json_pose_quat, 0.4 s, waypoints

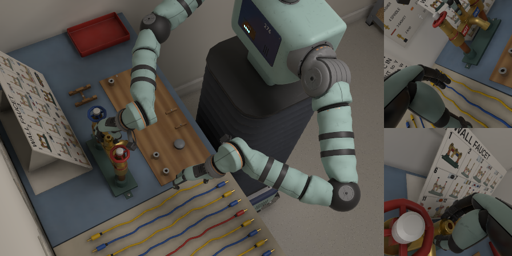R 564 10 164, 0 1 -100, 69 -73 -1, 25, tips 11 21 104, 20 58 105, 5 59 105. L 412 240 153, 0 0 -100, -94 33 0, 71, tips 13 2 105, 20 -81 105, 5 -81 105. Base. Camera 813 695 1458, -32 -40 -86, -86 50 9
{"right": {"position": [0.564, 0.010, 0.164], "rotation": [0.004, -0.929, -0.370, -0.002], "gripper": 0.025, "thumb": [0.011, 0.021, 0.104], "index": [0.020, 0.058, 0.105], "middle": [0.005, 0.059, 0.105]}, "left": {"position": [0.412, 0.240, 0.153], "rotation": [0.003, 0.577, -0.817, 0.000], "gripper": 0.071, "thumb": [0.013, 0.002, 0.105], "index": [0.020, -0.081, 0.105], "middle": [0.005, -0.081, 0.105]}, "base": [0.000, 0.000, 0.000]}

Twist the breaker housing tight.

{"right": {"position": [0.563, 0.009, 0.164], "rotation": [0.001, -0.779, -0.628, -0.002], "gripper": 0.029, "thumb": [0.013, 0.020, 0.104], "index": [0.020, 0.060, 0.105], "middle": [0.005, 0.061, 0.104]}, "left": {"position": [0.412, 0.239, 0.153], "rotation": [0.002, 0.577, -0.817, 0.000]}}
